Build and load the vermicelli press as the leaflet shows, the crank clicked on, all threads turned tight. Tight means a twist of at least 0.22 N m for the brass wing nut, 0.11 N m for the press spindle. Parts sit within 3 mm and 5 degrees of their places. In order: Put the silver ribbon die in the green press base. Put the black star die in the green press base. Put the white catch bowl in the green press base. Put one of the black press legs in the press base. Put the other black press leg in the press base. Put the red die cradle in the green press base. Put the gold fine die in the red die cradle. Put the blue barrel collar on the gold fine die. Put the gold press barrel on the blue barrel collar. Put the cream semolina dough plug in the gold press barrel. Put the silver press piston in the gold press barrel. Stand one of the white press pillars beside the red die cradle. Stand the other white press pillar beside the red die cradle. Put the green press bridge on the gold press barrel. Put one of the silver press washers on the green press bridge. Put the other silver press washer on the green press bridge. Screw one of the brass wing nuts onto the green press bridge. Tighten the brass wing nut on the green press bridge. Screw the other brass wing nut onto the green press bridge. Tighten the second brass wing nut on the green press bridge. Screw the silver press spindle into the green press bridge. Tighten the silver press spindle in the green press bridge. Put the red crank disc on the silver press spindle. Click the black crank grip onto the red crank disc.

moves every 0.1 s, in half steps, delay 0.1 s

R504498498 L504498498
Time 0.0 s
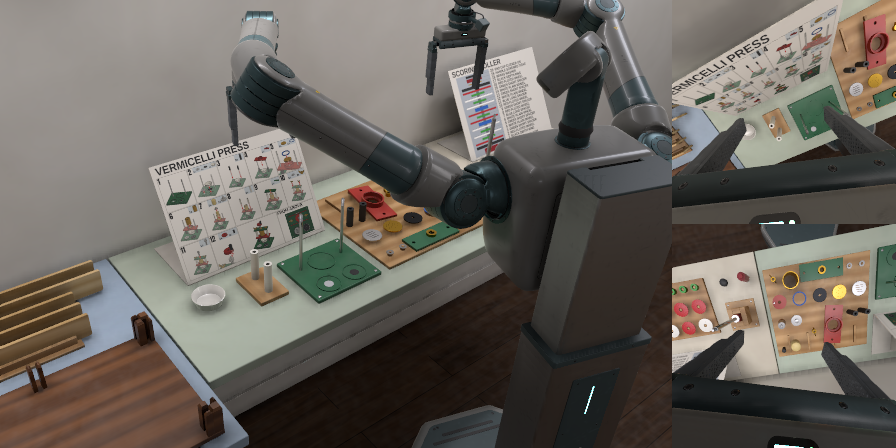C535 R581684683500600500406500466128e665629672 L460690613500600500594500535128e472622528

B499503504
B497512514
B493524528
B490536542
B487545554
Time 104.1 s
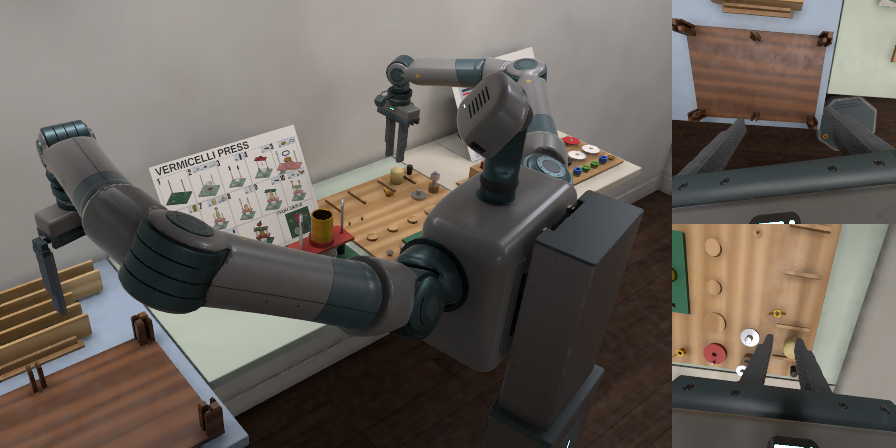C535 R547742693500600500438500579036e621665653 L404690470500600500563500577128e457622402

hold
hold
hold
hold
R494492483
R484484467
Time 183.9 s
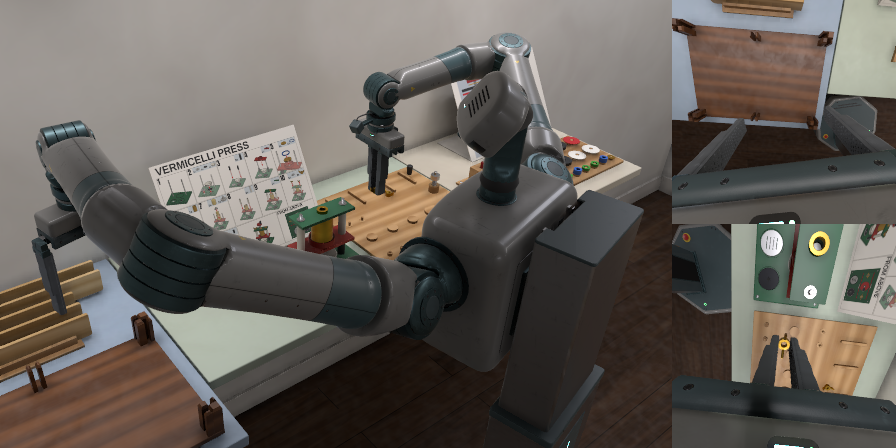C535 R527724616501600500437501578017e603647650 L404690469500600500563500577128e457622403

R379484428500452503500e357482467
R376496428499452501500e357494461
R378502429499454501500e359502455
R382504430499456501500e368508452
R391504436500458503500e382510452
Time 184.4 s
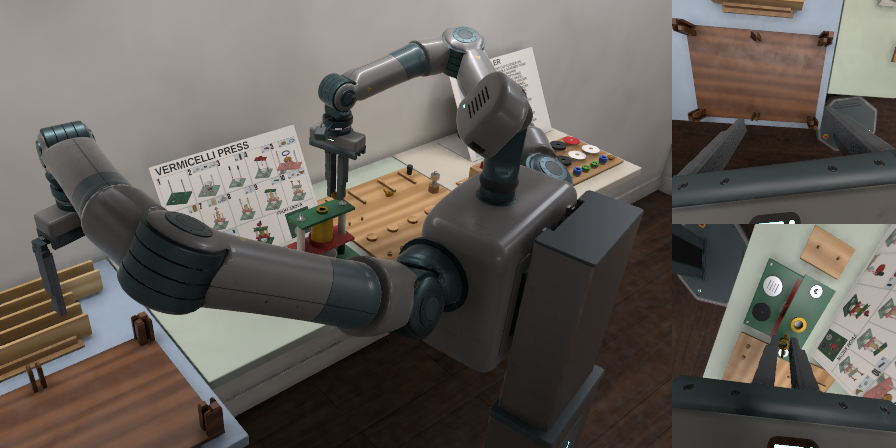C535 R501721601501600500415501553017e574643643 L404690469500600500563500577128e457622402

R413504447500466503500
R436502460500474503500
R464502478
hold
hold
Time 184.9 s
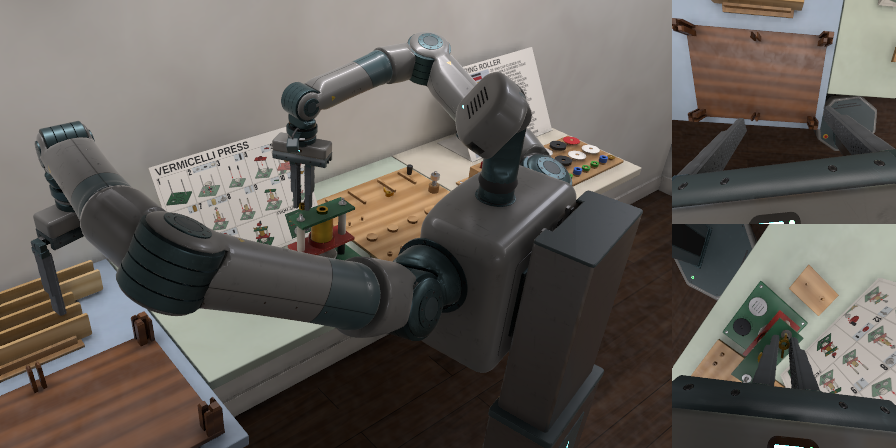C535 R483722591501600500405501532017e555645635 L403690469500600500563500577128e457622402

hold
hold
hold
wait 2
R506498503
hold
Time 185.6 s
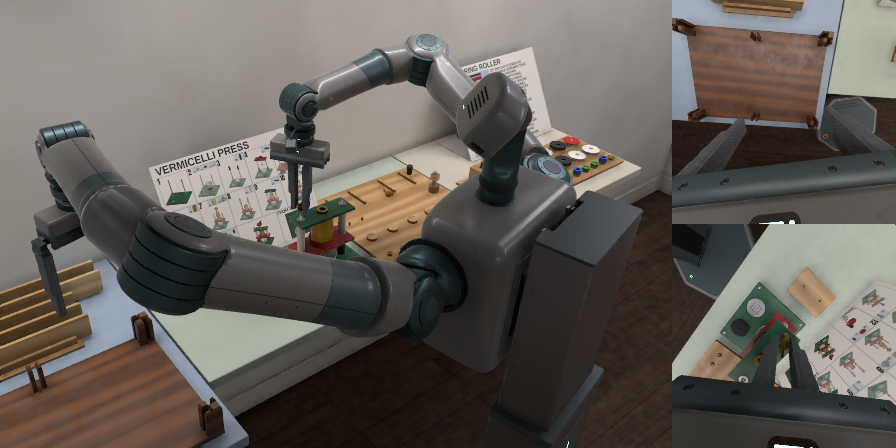C535 R483722590500600500405500532017e555645635 L404690469500600500563500577128e457622402

hold
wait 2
R503506500
R503512500
R503518500
R503518500
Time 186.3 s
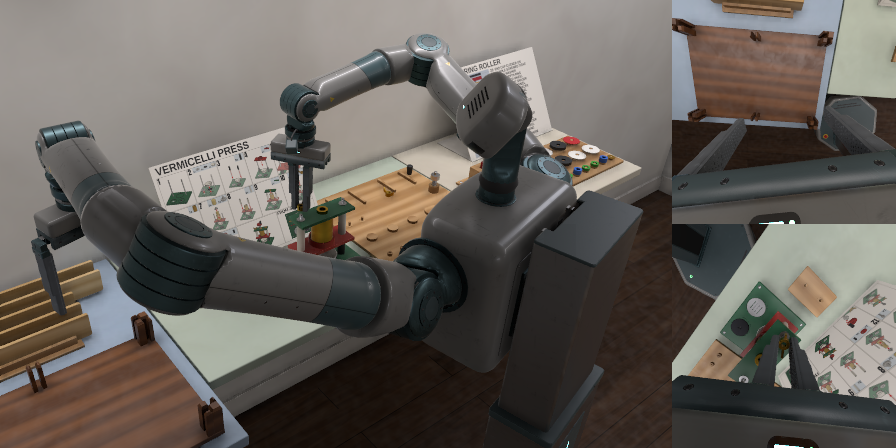C535 R483723591500600500405500532017e555645635 L404690469500600500563500577128e457622402

R503518500
R503518500
R503518500
R503516500
R503510500
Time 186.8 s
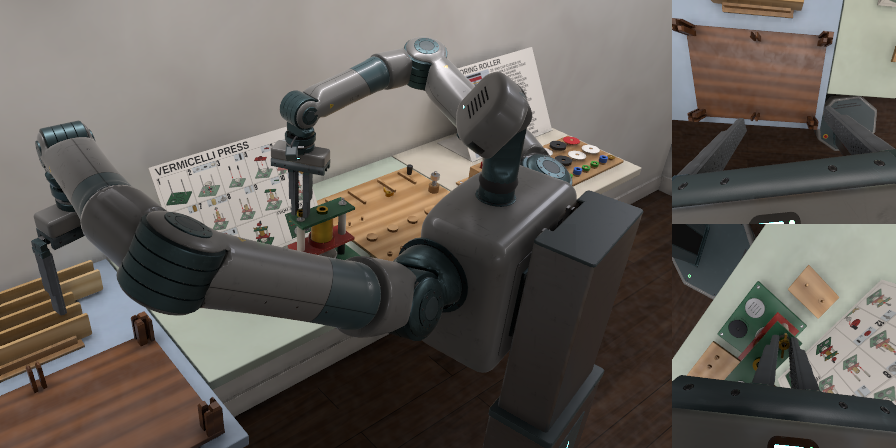C535 R483727591500600500405500532017e554648636 L404690469500600500563500577128e457622402

hold
R503502500
hold
hold
R503502500500544500500
R503502500500590500500e498480493
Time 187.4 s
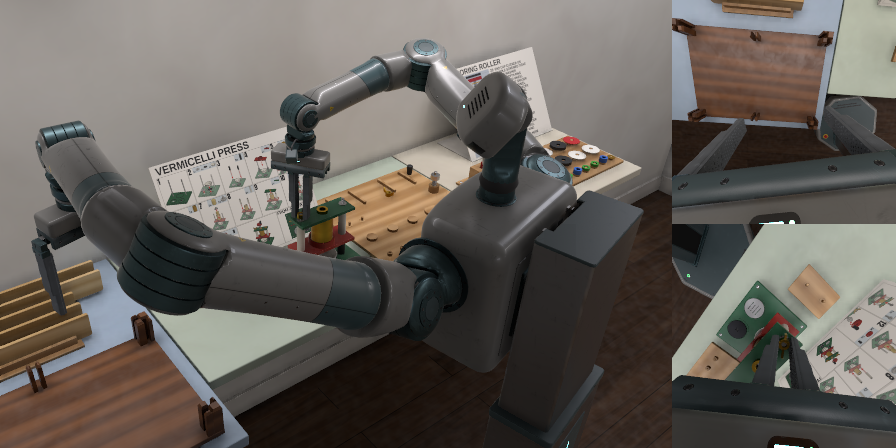C535 R483729591500600500405500532017e554648636 L404690469500600500563500577128e457622402

R503502500500628500500
R503502500500642500500
R503502500500646500500
R503502500500638500530e498470485
R503502500500600500500
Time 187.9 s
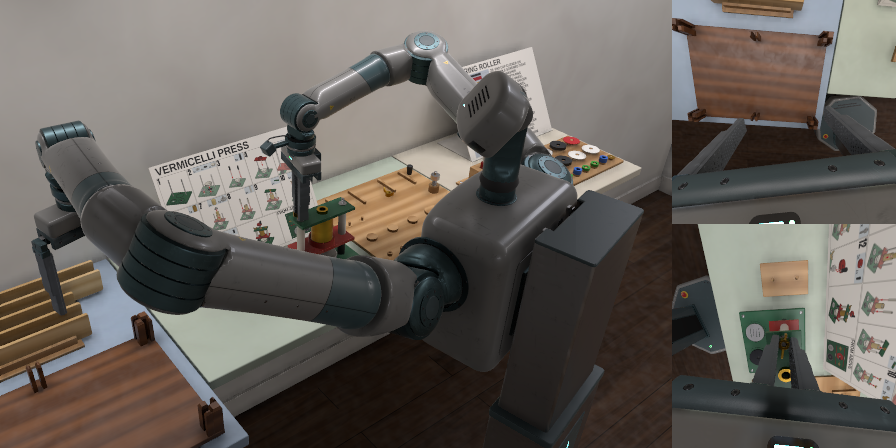C535 R483729591500600500465500594018e554644634 L404690469500600500563500577128e457622402

R503500500500556500500
hold
R500496503
R487490515
R469484528
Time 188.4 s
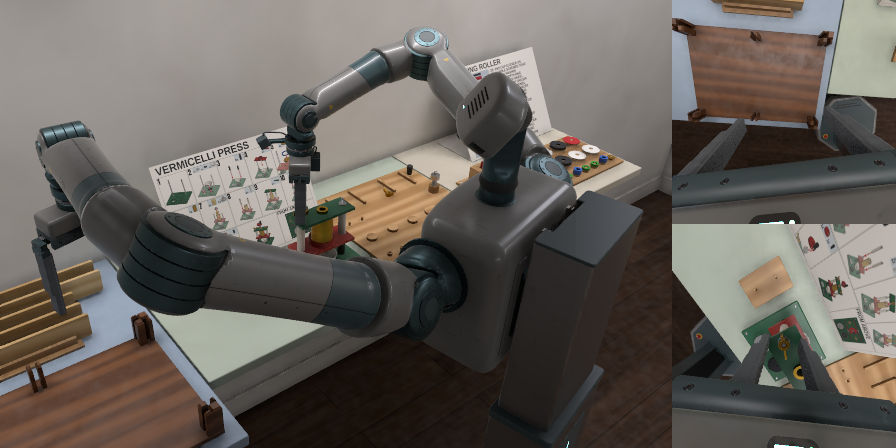C535 R483729591500600500499500600047e554640633 L404690469500600500563500577128e457622402

R461486540500494500500
R468490547500488500500
R492496550501484501500
R518498549501484501500
R544498538501484501500
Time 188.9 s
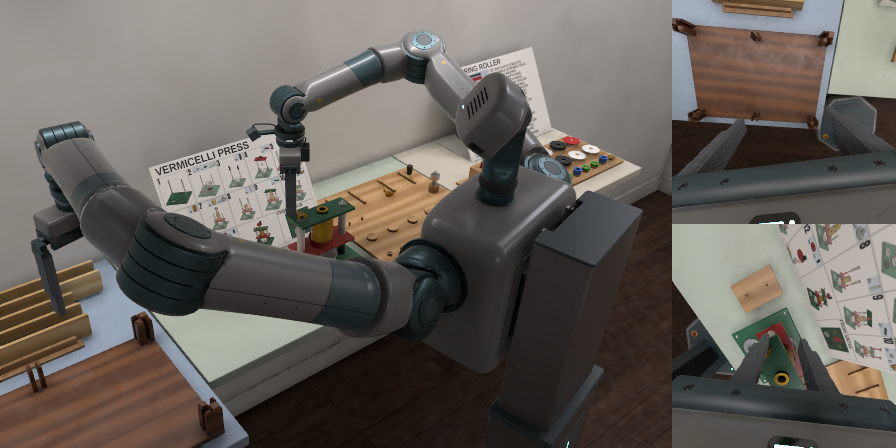C535 R477727598500600500493500600048e553642633 L403690469500600500563500577128e457622402

R559500521500482500500
R566500498500482500500
R554498479500482500500
R528498461500482500500
R501498452501482499500e472492483
